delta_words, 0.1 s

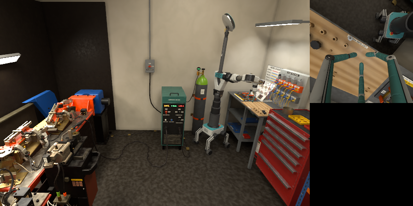R 1379 878 2341, 0 100 1, -2 -1 100, 34, tips 0 -23 200, 20 11 199, -20 12 200. Base. Camera 1830, 0 36 93, 100 0 0

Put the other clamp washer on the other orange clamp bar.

R left 20 down 20 near 59 cw 2 open 1i500500500m500500500 B500500500
